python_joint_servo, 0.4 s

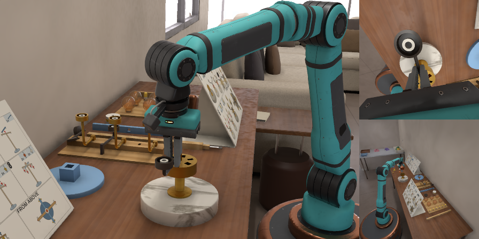R joints -69 15 84 -4 86 147, 343 673 149, 3 -13 -99, 98 20 1, 7. Base. Camera -48 1437 537, 42 -85 -32, -89 -45 2
arm.servo_j([-1.198, 0.269, 1.470, -0.078, 1.508, 2.574])
arm.gripper.move(0.007)
base.move(0.000, 0.000, 0.000)

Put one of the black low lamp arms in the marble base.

arm.servo_j([-1.197, 0.271, 1.489, -0.078, 1.486, 2.575])
arm.gripper.move(0.000)
